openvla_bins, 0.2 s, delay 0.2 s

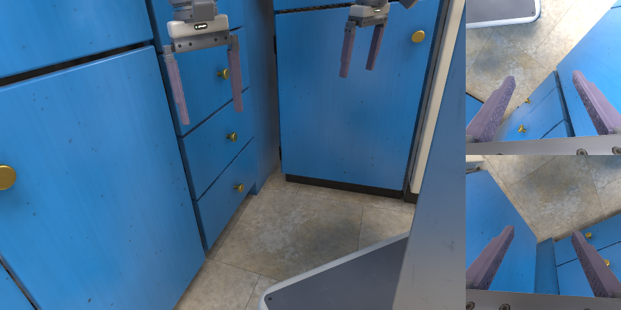R 300 -209 683, 4 82 56, -87 31 -38, 80. L -35 -73 465, 12 87 48, -94 26 -23, 80. Camera 742, -12 -87 -48

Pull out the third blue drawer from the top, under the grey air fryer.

97 139 141 135 106 126 255 128 128 128 128 128 128 255
